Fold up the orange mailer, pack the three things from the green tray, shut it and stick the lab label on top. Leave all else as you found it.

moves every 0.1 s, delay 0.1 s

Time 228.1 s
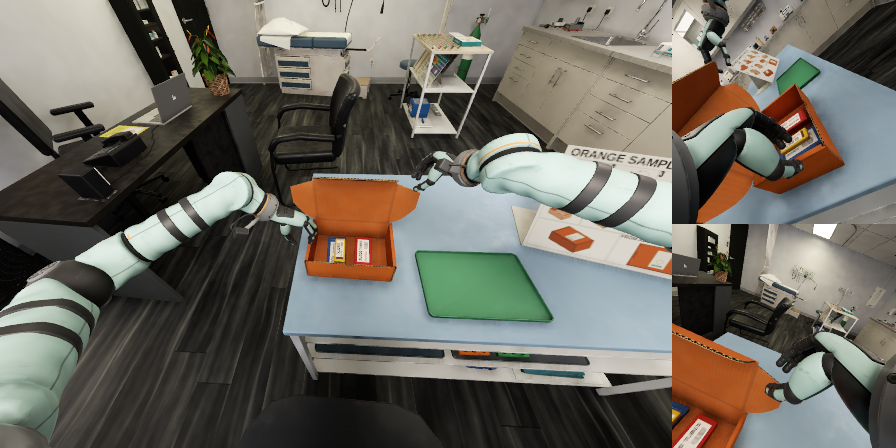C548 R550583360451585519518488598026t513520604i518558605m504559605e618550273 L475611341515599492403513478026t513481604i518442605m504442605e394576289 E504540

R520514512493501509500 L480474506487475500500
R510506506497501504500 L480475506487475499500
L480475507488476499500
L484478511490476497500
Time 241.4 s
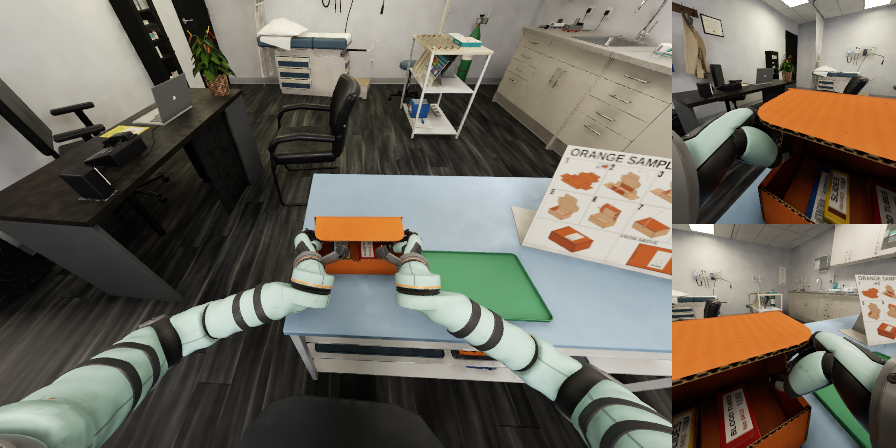C548 R537616342463566566578483560023t516526604i518567605m503556605e595608259 L487616343538566565576518437001t515460602i517442604m503450604e420609279 E504540

Ri500519498m501516500
Ri500503500m501513499 Lt493491496i501508498
Ri500493502m501507500
Rt499498500i500490502m500501500
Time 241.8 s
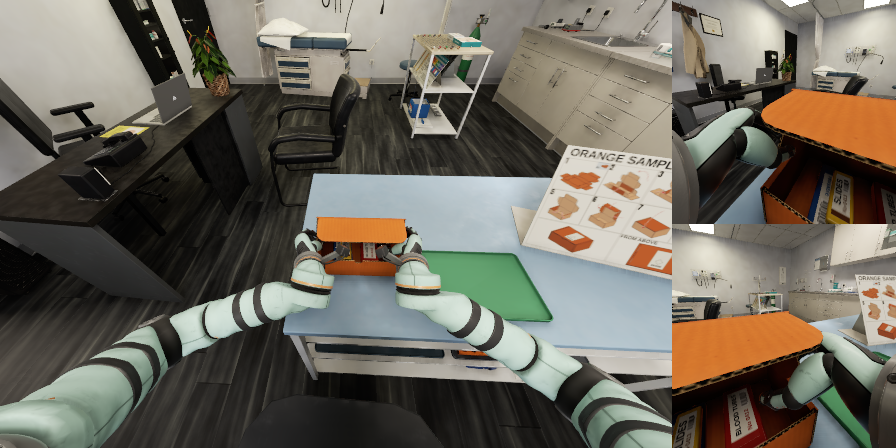C548 R537616342463566566578483561060t513507604i518586604m503575605e595608259 L488616343538566565576518437001t514460602i518444604m503450604e420608279 E504540

Ri500492500m500498500
Ri500494500m500497500
R501498499i500495500e497504496
R501498498i500495500
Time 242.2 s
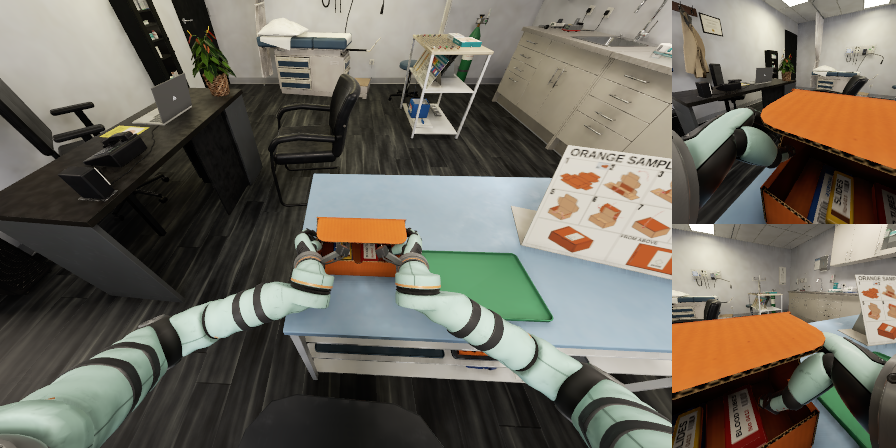C548 R537616342463566566578483560057t512506604i517577605m504574605e595609258 L488616343538566565576518437001t514460602i518444604m504450604e420608279 E504540

R501498498
Ri501496500
R500499498
R501498494i501497500
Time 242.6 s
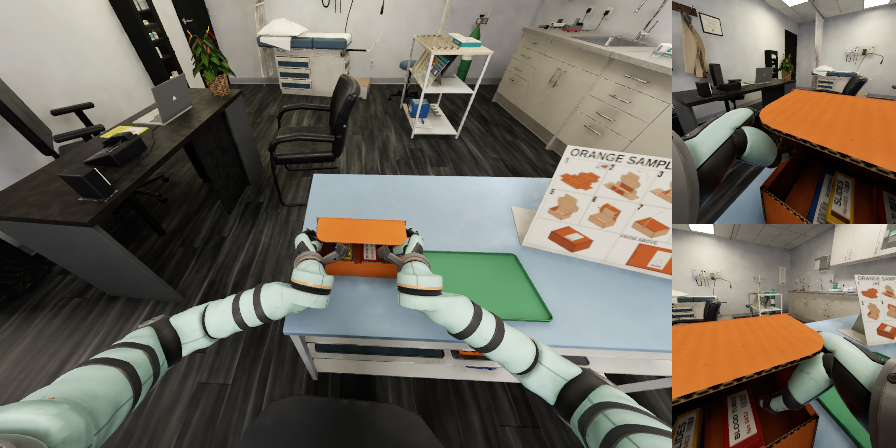C548 R537616342463566566578483560056t512506604i517574605m504573605e595609257 L488616343538566565576518437001t514460602i518444604m504450604e419608279 E504540

R502496490e499506491
R503495488e496510486
R506493487
R516486491
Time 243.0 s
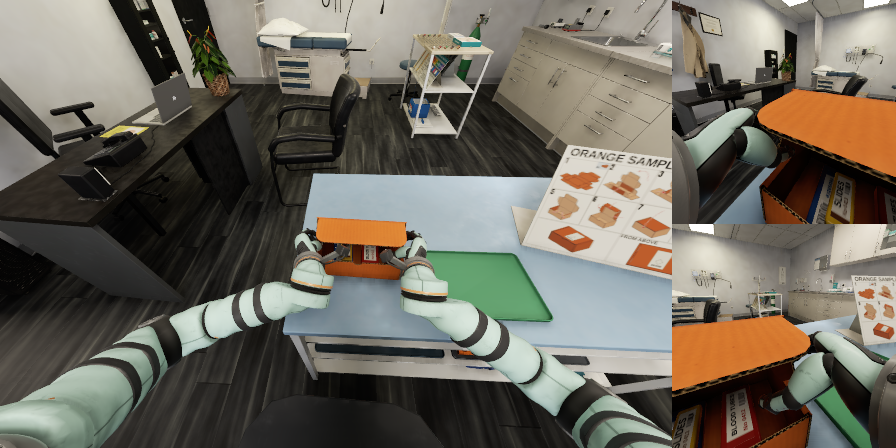C548 R539615337463566566578483561054t512506604i518572605m504573605e595612252 L488616343539566564575518437000t514460602i518444604m504451604e420608279 E504540

R525480496i500501500
R527479500e521487497
R522482501500499499500e519486500
R511486502498494496500e517484505
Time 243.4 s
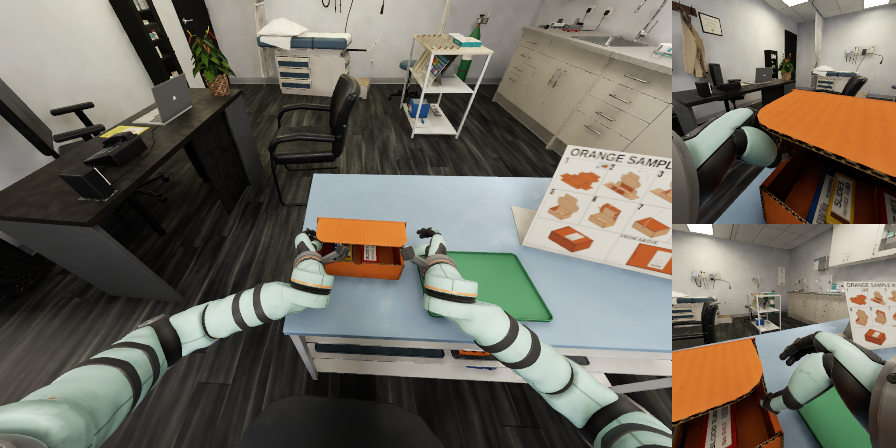C548 R549607336463566566577483561055t512506604i518572605m504573605e603607250 L488616343539566565575518437000t514460602i518444604m504451604e419608279 E504540

R500489502496489493500e516481510
R494490503493483490500e518474515
R492488504492479488500e520467519
R491487504492478487500e518463521
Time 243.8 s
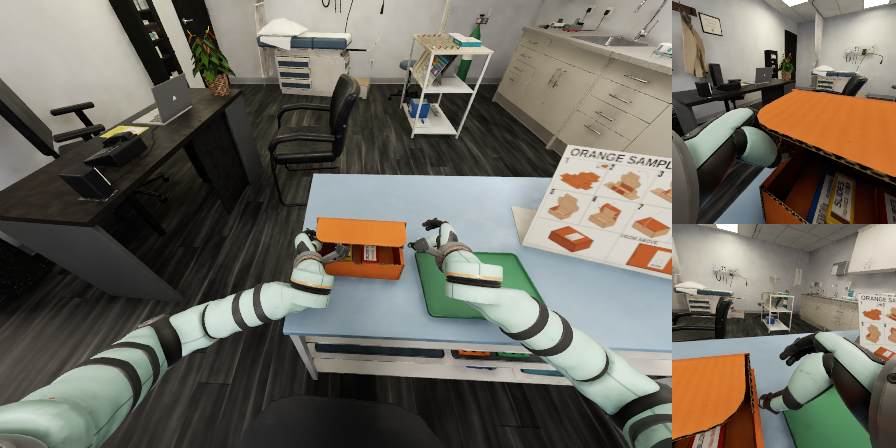C548 R549603337460575552561480577055t512506604i518573605m504573605e611596256 L488616343539566565575518437000t514460602i518444604m504451604e419608279 E504540

R491486504491477487500
R491486504491477487500
R491486504491477487500
R490486504491477488500
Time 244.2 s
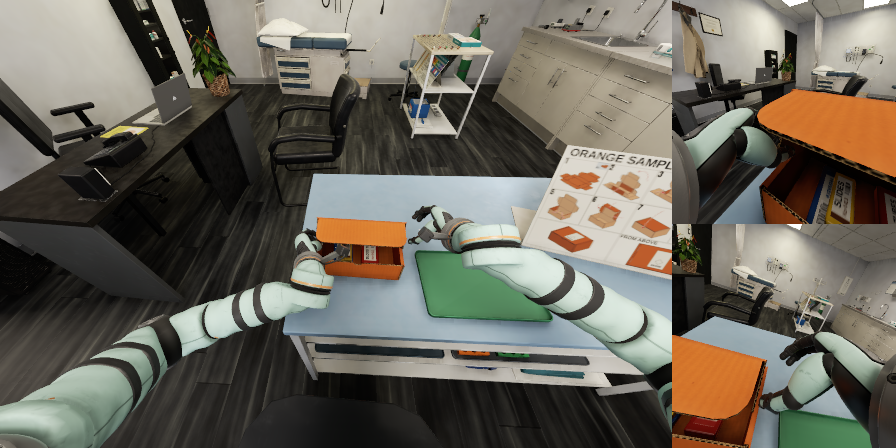C548 R545599339463588528527482594055t512506604i518573605m504573605e616580265 L488616343539566565575518437000t514460602i518444604m504451604e419608279 E504540

R490487504491477488500
R490487504491477487500
R487487504492477487500
R478488503495478489500
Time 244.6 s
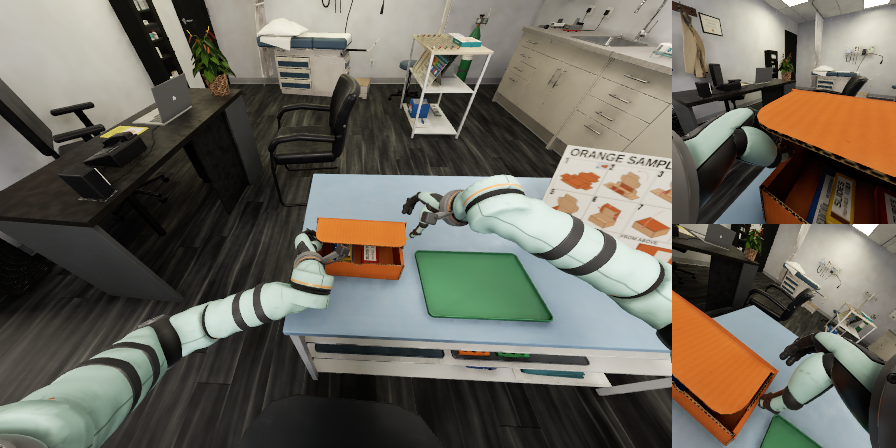C548 R541594340475597504490493599055t512506604i518573605m504573605e613569275 L488616343539566565575518437000t514460602i518444604m504451604e419608279 E504540

R468490502498480491500
R458492500502482493500
R451493499504484495500
R449494499504484496500
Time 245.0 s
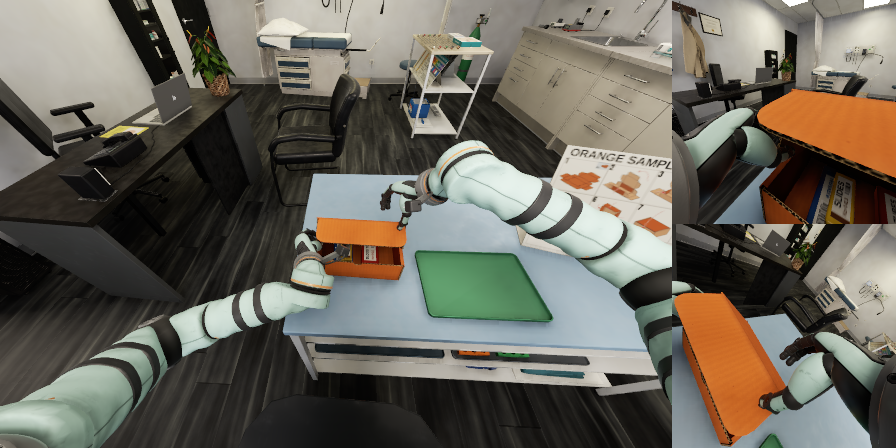C548 R526591341489599497461498592055t512506604i518573605m504573605e601566286 L488616343539566565576518437000t514460602i518444604m504451604e419608278 E504540

R449494499504484496500
R451495499505484496500
R457497498506486498500
R472506496508491502500
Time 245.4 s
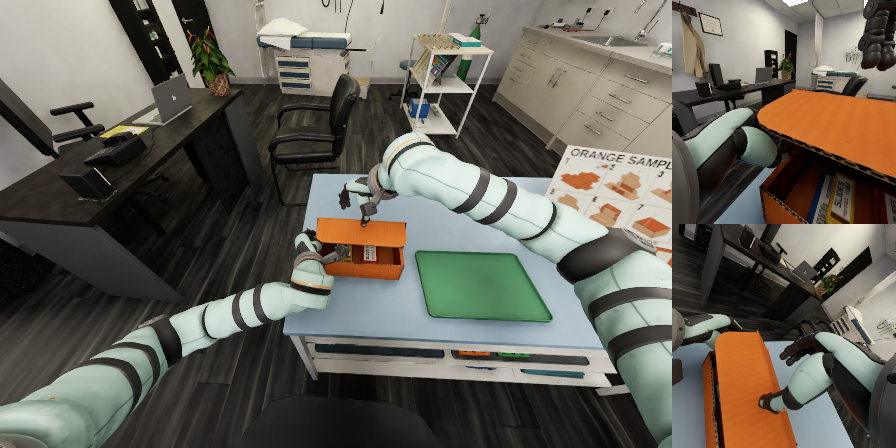C548 R504589341496600502439496579055t512506604i518573605m504573605e586565295 L488616343539566565575518437000t514461603i518444604m504451604e420608278 E504540

R488515493509496505500
R499520492509499508500e508535485
R502521492509500509500 Lt495492496i499504499m500506497
R502518492508500507500 Lt499497499i500501500m500502499
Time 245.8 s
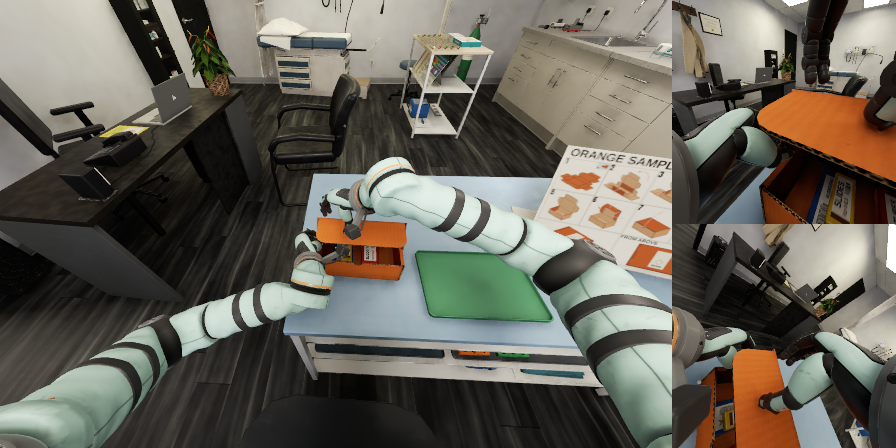C548 R499596339487598514436481574054t512506604i518573605m504573605e588578290 L488616343539566564575518437001t513461603i518444604m504451604e420609278 E504540

R502516494506500505500t501499500 Lt501500500i500499500m500499500e501503497
R501514497503500503500 L499496499t501501500i501498500m500498500
R500511499501500501500t503498501i500498501 Lt501501499i500497500m500496500e504505495
R500508501 L499496501t501500499i500497500m500496500
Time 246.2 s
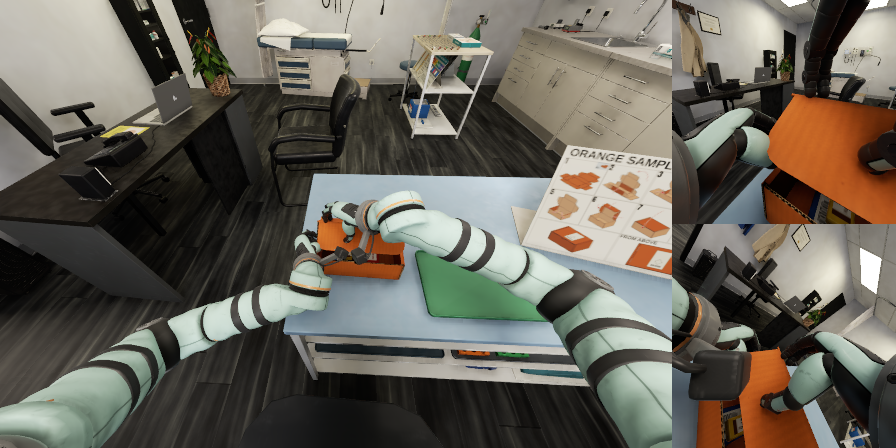C547 R499599338480595523437470572055t512506604i517575605m504573605e590584287 L487617343540565565575518436005t513465604i518443604m503450604e419610277 E504540

Rt502498500 Lt501506500i500494501m500494501e506506494
Rt501499500i501496501 L499497499t500518500i500488501m500489501
Rt500503500m500499500 L499497497t500528500i500483501m500484501e505507493
Rt500509500i501495500m500497500 L499496494t501535498i500480501m500482501e506508491
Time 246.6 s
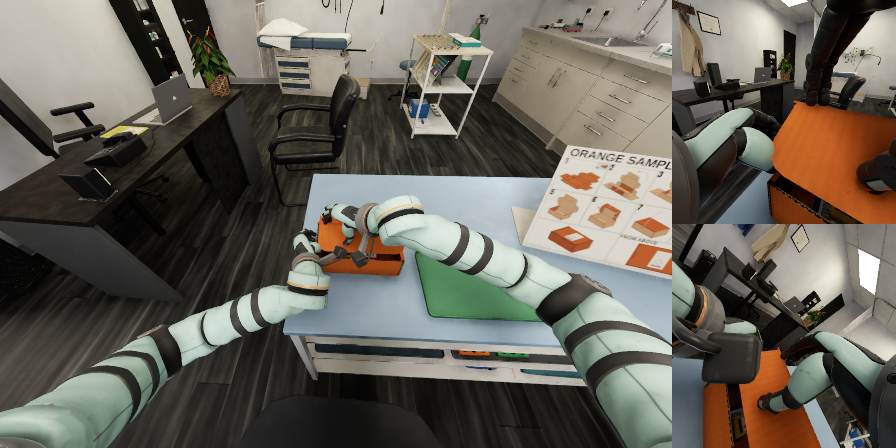C547 R499601337480595523437470572057t513504604i517574606m504573605e590585286 L487616343540565565575518436024t513475604i518434605m503441605e420612274 E504540

Rt500511500i500494500 L498496491t501532496m500486500e505509489
Rt500512500i500494500m500497500 L497495488t501524496i499494500e504510486
Ri500494500 L494493487t501507499i499501500e503511482
Rt499501500i500497500m499500500 L484486491t501492503i499503500e498509481
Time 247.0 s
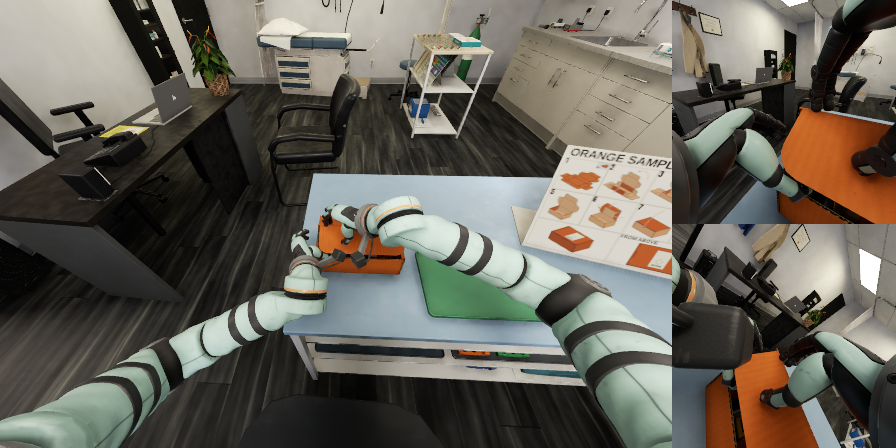C548 R499601337481596522437470572044t514514605i518570606m504570605e590584286 L485615338539566564575517436076t514510601i518418606m503425605e422616267 E504540

Rt499497500i500499500m500501500 L474480497t499487503i500504499e493506483
Rt499495500i500501500m500502500 L472480500t499489502i500504499
Rt499495500 L477483502500501500500i500504500
Rt499495500i500502500 L486490505499505503500i500502500
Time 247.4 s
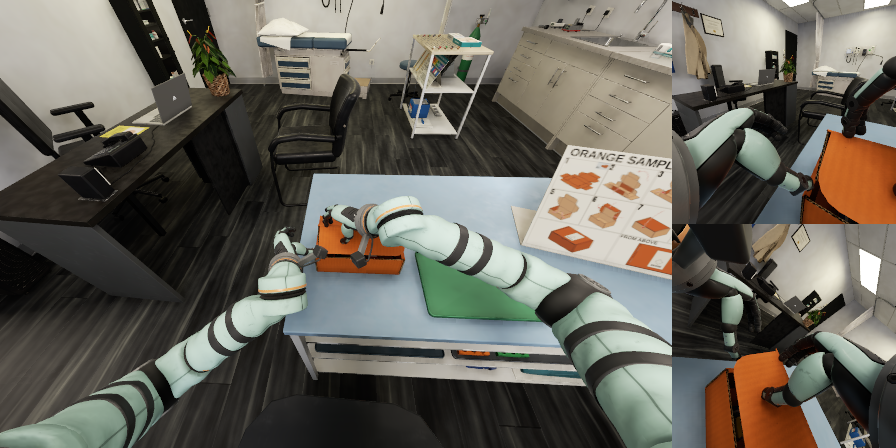C548 R499601337481596522437470572045t513512605i518570606m503571605e590585286 L475607337540566564575517436062t513498604i518423605m503424605e417617263 E504540

Rm500501500 L492497508498511507500
Rt500497500 L494500512496517509500
Rt500497500 L494501514494521511500e461466520
Ri500501500 L494501515494523512500e461460521
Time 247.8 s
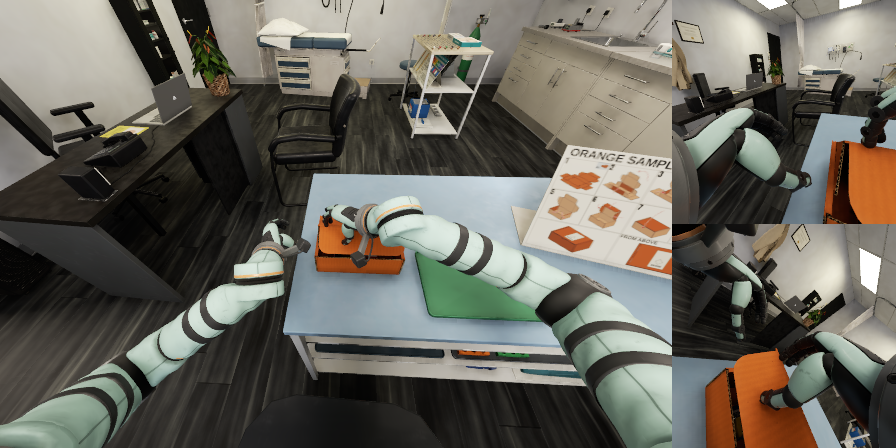C548 R499601337481596522437471572050t513509605i518571606m503572605e590584286 L472607342543573552558521422060t513497604i518425605m503424605e404607269 E504540

L493501515494523512500e466459519
L493501515494523512500e472459517
L494501515494523512500
Ri500501500 L494500515494523511500
